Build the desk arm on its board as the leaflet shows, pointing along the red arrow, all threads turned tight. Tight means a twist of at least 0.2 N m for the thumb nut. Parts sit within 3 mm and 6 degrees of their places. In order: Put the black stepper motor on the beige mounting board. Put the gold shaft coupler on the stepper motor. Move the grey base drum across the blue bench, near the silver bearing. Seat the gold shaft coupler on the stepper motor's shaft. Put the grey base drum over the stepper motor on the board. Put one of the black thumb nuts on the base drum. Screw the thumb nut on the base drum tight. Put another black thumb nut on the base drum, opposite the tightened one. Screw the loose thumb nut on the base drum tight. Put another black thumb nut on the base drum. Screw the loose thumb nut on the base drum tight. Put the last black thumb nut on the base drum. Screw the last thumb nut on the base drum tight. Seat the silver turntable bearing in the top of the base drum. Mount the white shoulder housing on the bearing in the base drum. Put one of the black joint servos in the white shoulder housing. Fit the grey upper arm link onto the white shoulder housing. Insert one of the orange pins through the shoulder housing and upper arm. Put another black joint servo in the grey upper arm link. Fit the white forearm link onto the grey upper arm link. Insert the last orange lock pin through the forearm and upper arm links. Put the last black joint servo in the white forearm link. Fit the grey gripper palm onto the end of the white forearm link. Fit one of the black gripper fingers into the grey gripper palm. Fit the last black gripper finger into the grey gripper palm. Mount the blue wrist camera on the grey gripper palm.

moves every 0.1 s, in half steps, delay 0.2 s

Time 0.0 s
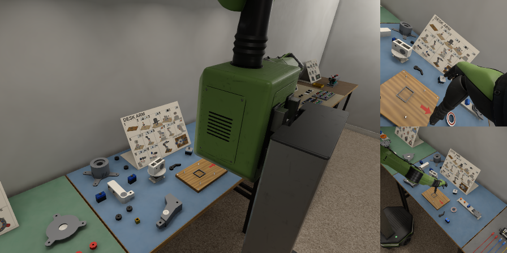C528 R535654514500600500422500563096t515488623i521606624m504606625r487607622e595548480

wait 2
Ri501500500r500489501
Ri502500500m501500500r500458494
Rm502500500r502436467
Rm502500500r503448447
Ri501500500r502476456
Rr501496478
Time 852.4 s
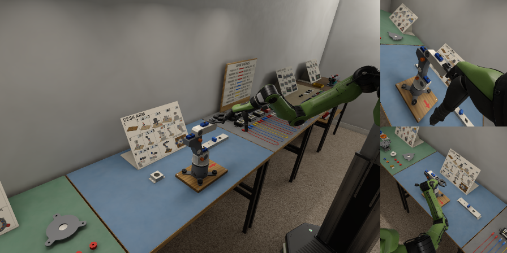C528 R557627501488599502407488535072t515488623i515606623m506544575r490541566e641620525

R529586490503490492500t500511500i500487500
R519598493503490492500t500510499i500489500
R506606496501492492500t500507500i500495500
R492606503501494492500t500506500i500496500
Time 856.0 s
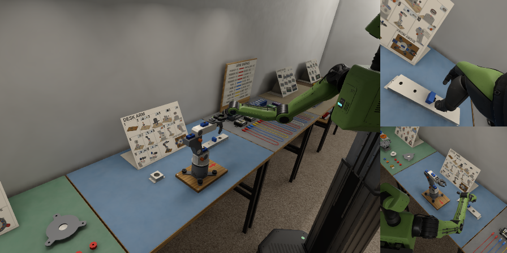C528 R549679586501600502432499573031t515515624i515578625m506544574r490540566e638629550

hold
hold
hold
R498524496498498502500
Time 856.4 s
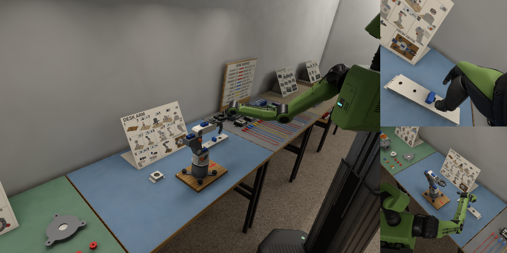C528 R549680586501600502432499573031t515515624i515578625m506544574r490540566e638629550

R494548494
R496560494496496502500
R498554496498496502500
R500546498498496502500
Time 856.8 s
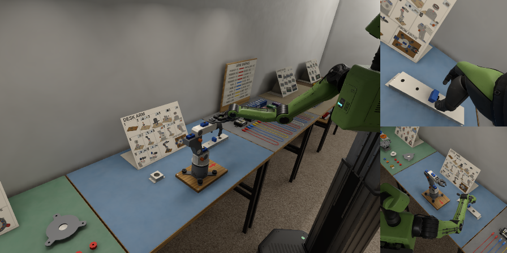C528 R549686585500600500431500572031t515515624i515578625m506544574r490540566e638629549

R502532500
R502516500
R500506500
hold
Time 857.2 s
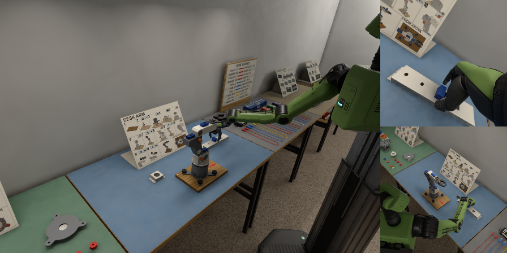C528 R549694585500600499430500571031t515515624i515578625m506544574r490540566e636629547

hold
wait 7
Rt500505500i500495500
hold
R498498500t500505500i500495500
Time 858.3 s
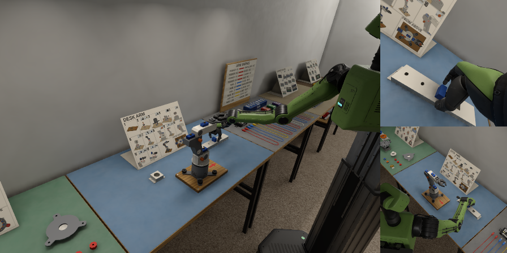C528 R549695585499600499429500571031t515515624i515578625m506544574r490540566e636629547

Rt500504500i500495500
Rt500504500i500495500
Rt500504500i500495500
R500500500t500504500i500495500
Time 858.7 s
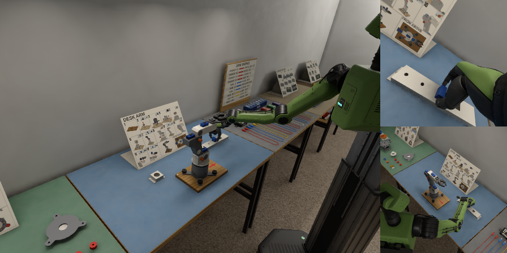C528 R548694585499600499429500571023t515521624i515573625m506544574r490540566e635629547

Rt500504500i500495500
Rt500504500i500495500
Rt500503499i500497499
Rt500510497i501490497m500500498r500500498
Rt501518495i502483495m500500497r500500497
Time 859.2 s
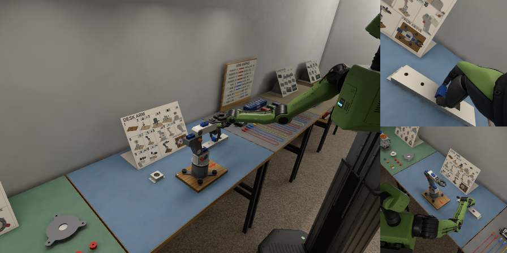C528 R548694585499600499429500571015t515525625i515567626m506544574r490540566e635629547

Rt502520494i503481494m500500497
Ri503481494m500500497r500500497
Rt502520495m500500497r500500497
Rm500500497
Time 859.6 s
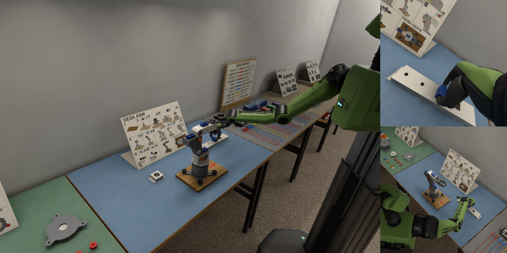C528 R548694585499600499429500571013t515526624i516566625m506544571r490540564e635629547

Rm500500497r500500497
R500492500
R500480500m500500497r500501497
R500466502502504500500
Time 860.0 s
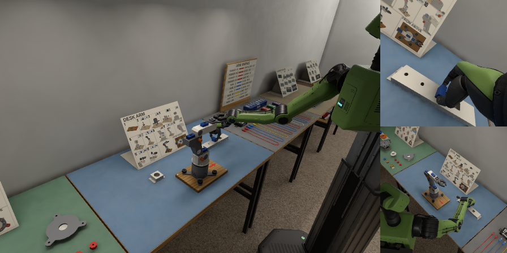C528 R548694585499600499429500571013t515527624i516566625m506544568r490540560e635629547

R498458506500506500500m500500497r500501498
R493446512500508500500
R489430519500512500500m500501498r500501498
R486412527500516500500
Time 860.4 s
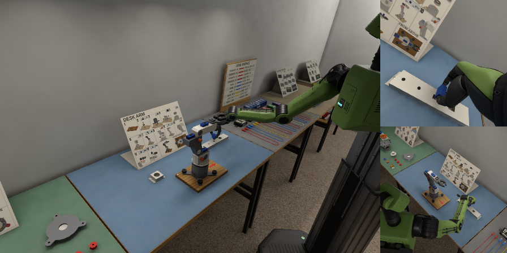C528 R548687586499600500432500573013t515527624i516566625m506544564r490541557e636629549

R488402531500518500500
R494396532500518500500
R498394528500520502500
R502392526500520502500
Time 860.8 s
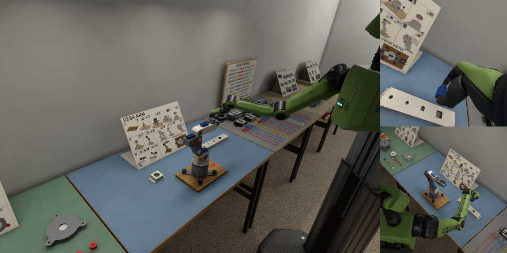C528 R546669591499600500440499580014t515527624i516566625m506545563r490542556e634625553

R508392525500520502500
R512392523500522502500
R517392519498522502500
R523394516498522502500
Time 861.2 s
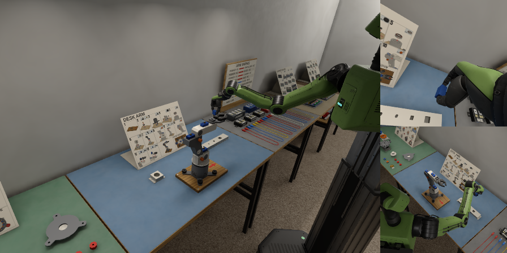C528 R546650596498600500451498587014t515527624i516566625m506545563r490542556e630619558

R529394514498522502500
R535396512498524502500
R538398509498524504500
R538410505498522504500
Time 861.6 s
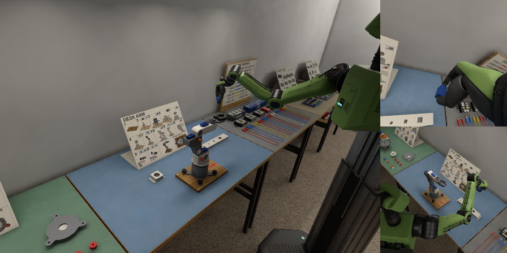C528 R551626600495600500467499595014t515527624i516566625m506545563r490542556e627612563

R536426502498518502500
R526450502498512500500
R514476501498506500500
hold
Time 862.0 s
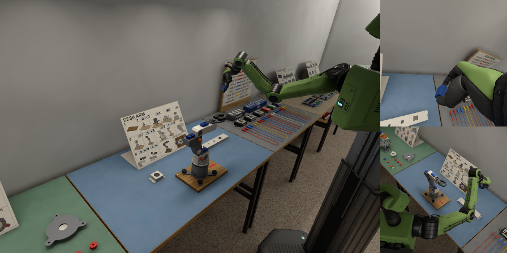C528 R557610601492600499480499598014t515527624i516566625m506545563r490542556e626605567

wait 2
R500500500
Rt503520494r500501500 B499500501
B498500507
B494500519
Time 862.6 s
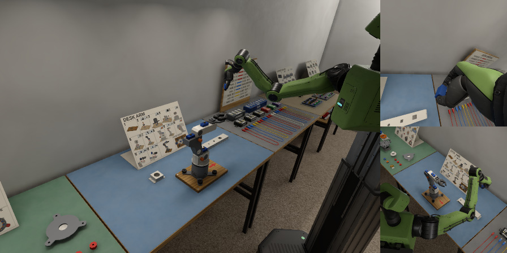C528 R559607601492600499483500599014t515527624i516566625m506545563r490542556e626603568

B490500533
R500498494 B486499545
B483499554
R500500496 B480499562
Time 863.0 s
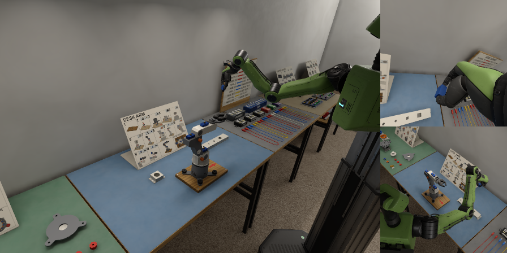C528 R553607593493600498477500597014t516527624i516566625m506545563r490543556e622603564

B479499567
B478499572
B478499574
B478499573
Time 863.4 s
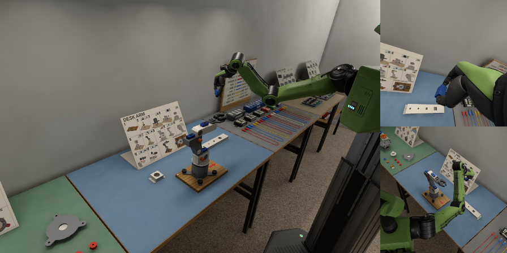C528 R541607565493600496459500591014t516527624i516566625m506545563r490543556e613603550

B480499568
B482499561
B485499552
B488500542
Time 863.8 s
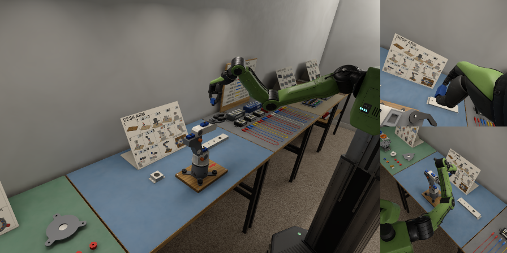C528 R533607535494600495442500582014t516527624i516566625m506545563r490543556e607603532

R498500500 B492500530
R498500502 B496500516
R500500504
hold
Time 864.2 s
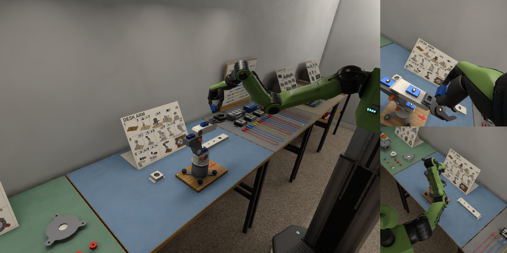C528 R532607512495600494431500572014t516527624i516566625m506545563r490543556e605603521

hold
R500498498
hold
hold
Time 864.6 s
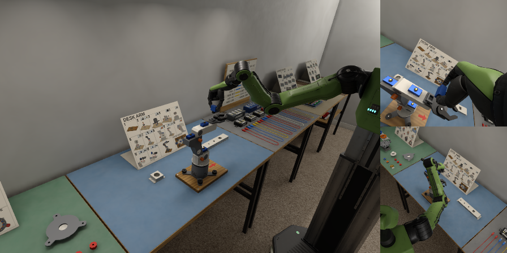C528 R531607511495600495431500572014t516527624i516566625m506545563r490543556e605603521

R500500500
hold
hold
R500502498
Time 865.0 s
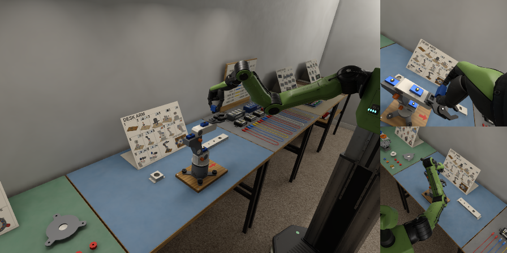C528 R531607510495600495430500572014t516527624i516566625m506545563r490543556e605603520

R500512496
R498522496
R498526496
R498522498
R500514498
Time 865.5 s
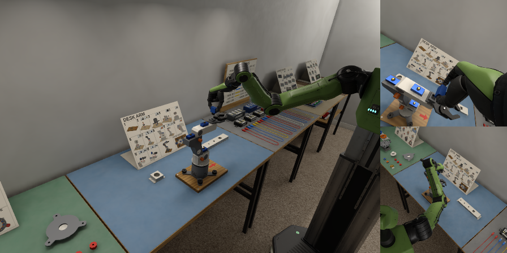C528 R531609510495600494430500572014t516527624i516566625m506545563r490543556e605604520

hold
R500500500
hold
hold
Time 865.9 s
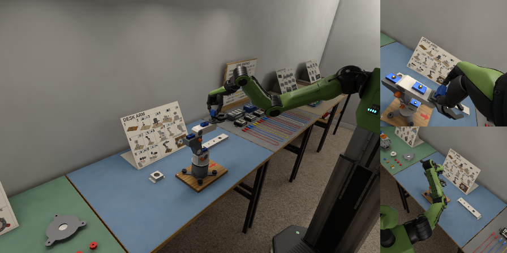C528 R531612509495600495430500572014t516527624i516566625m506545563r490543556e606606520

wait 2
R500500500502498500500
hold
R502502500502498502500
R502502500
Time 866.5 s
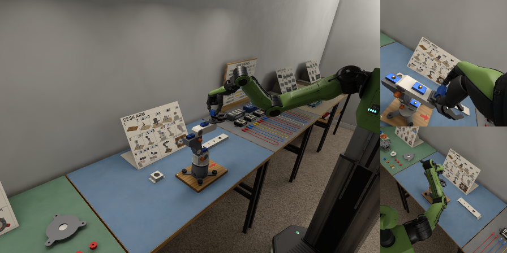C528 R531612509495600495430500571014t516527624i516566625m506545563r490543556e606606520

R500504500
R500504500
R500506498
R500506498
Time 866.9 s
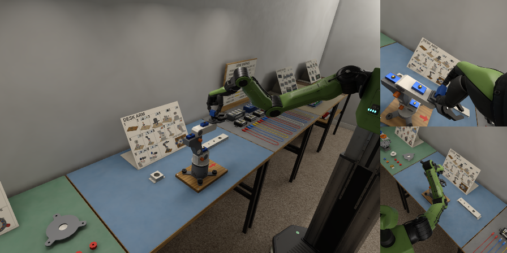C528 R531613510494600496429499571014t516527624i516566625m506545563r490543556e607607521

R500506498
R500506500
R500508500
R500508500
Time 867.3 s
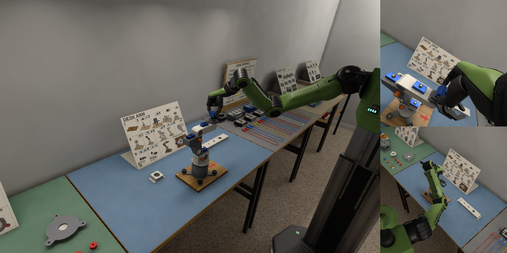C528 R531614509494600496429499571014t516527624i516566625m506545563r490543556e607607521

R500510498
R500510498
hold
R500502500
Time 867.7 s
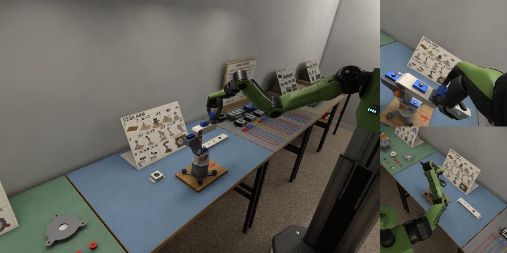C528 R531616509494600496429499571014t516527624i516566625m506545563r490543556e608608521

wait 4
Rt501510498i501490498
Rt499500500i500499500
Rt500498500i500501500
Rt500497500i500502500
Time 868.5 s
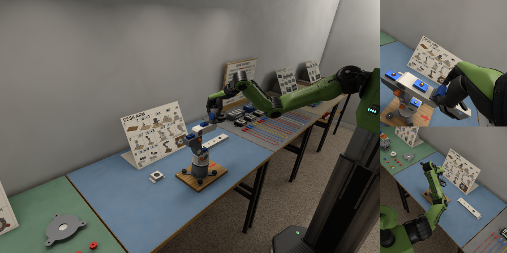C528 R531617509494600496429499571014t516527624i516566625m506545563r490543556e608608521

Rt500497500i500504500
Rt500493500i500507500m500499503r500499502
Rt500495500m500500506r500498506
Rm500500506r500497507
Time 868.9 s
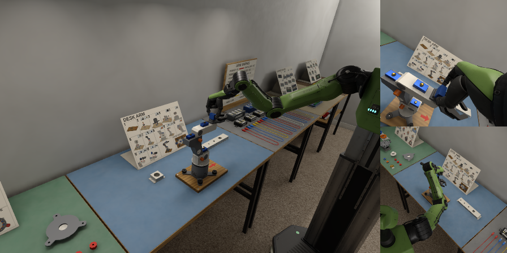C528 R531617509494600496429499571019t516523625i516569626m506545563r490543556e608608521

Rt499499500i499502500m500500506r500498506
Rm500499505r500499505
R500492500m500499504
R502480500m500500503
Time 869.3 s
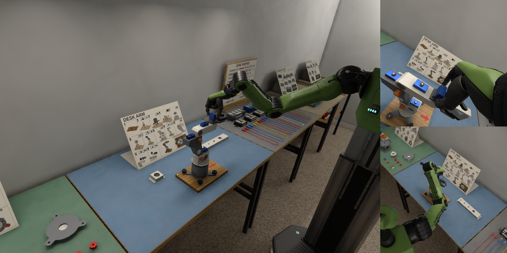C528 R531617509494600496429499571026t516518625i516575626m506544570r490540563e608608521

R502468500
R502464500m500500501
R502464500500498500500
R502462502
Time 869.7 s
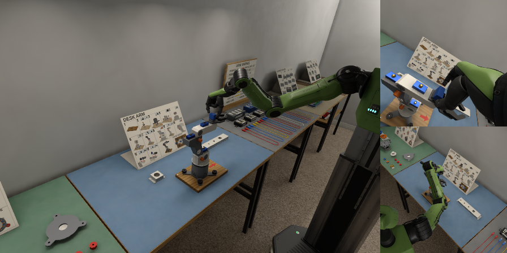C528 R531613509494600495429499571027t515518625i515576626m506544574r490540566e607607521

R502468502
hold
hold
hold
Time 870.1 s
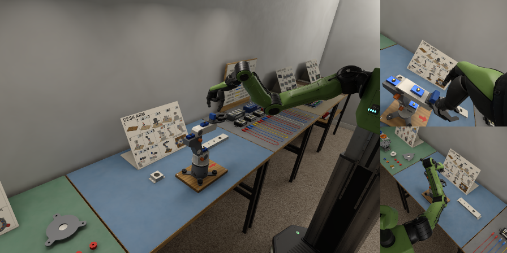C528 R531607510494600495429499570026t515518625i515576626m506543574r490540566e605603520

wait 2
R500494498
R500482498e500482498
R500466500e500466500
R500452500500500500500e498454500
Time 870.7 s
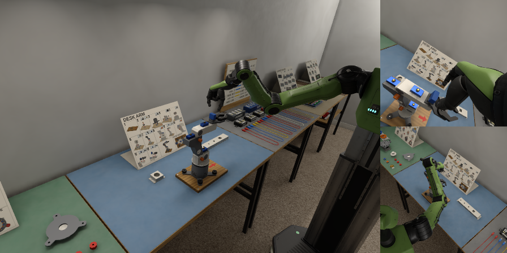C528 R531605510494600495429499570026t515518625i515576626m506543574r490540566e605603520

R502444500e496450498
R500446498e498450498
R500450498e498452500
R500456498e500454500
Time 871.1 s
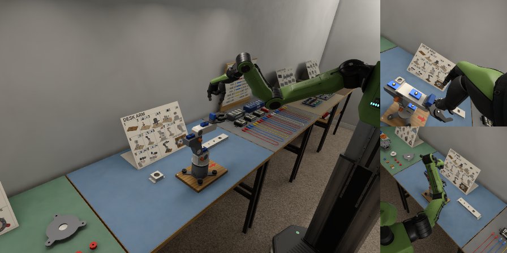C528 R531596510494600495429499570026t515518625i515576626m506543574r490540566e604595520

R500460500e502458500
R500474500e504468502
hold
hold
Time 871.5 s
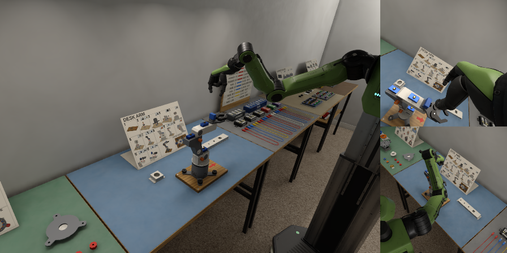C528 R531587510494600495429499570026t515518625i515576626m506543574r490540566e604585520

hold
R500498500
hold
hold
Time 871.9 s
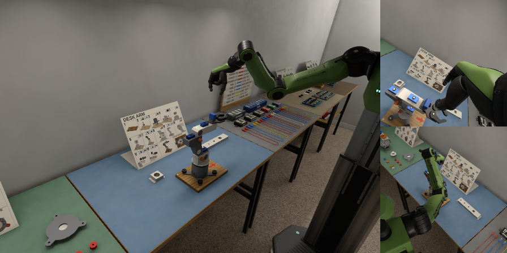C528 R531586510494600495429499570026t515518625i515576626m506543574r490540566e605583520

hold
hold
hold
hold
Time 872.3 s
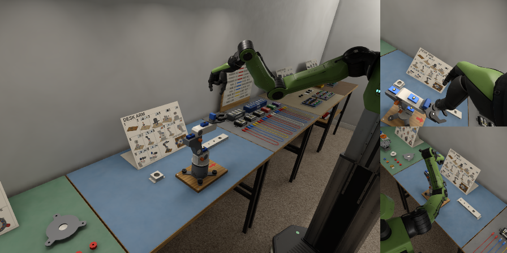C528 R531585510494600495429499570026t515518625i515576626m506543574r490540566e605583520

hold
hold
hold
hold
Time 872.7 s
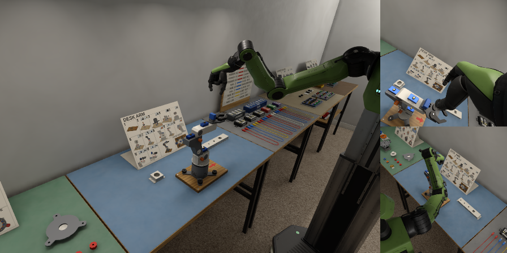C528 R531586510494600495429499570026t515518625i515576626m506543574r490540566e605583520

done
